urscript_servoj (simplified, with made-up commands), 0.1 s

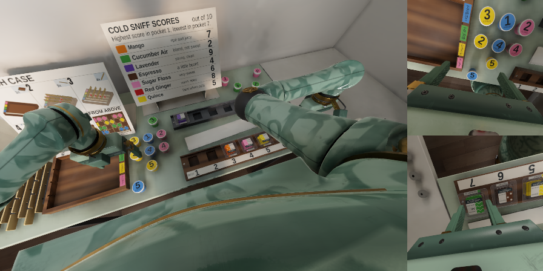R joints 65 -9 85 107 71 121 -138, 303 -511 94, -15 0 -99, -1 100 1, 48. L joints 47 47 -52 133 117 -139 124, 342 201 142, 0 0 -100, 0 -100 0, 110. Torso joints 337. Base. Camera 128 -19 573, 44 -14 -89, -30 -95 0
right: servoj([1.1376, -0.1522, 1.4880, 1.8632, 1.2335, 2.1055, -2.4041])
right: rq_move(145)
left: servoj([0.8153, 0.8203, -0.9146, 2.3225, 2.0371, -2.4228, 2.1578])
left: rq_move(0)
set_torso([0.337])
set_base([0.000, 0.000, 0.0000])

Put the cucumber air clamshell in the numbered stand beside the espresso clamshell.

right: servoj([1.1063, -0.1523, 1.4887, 1.8465, 1.2795, 2.0979, -2.3704])
right: rq_move(162)
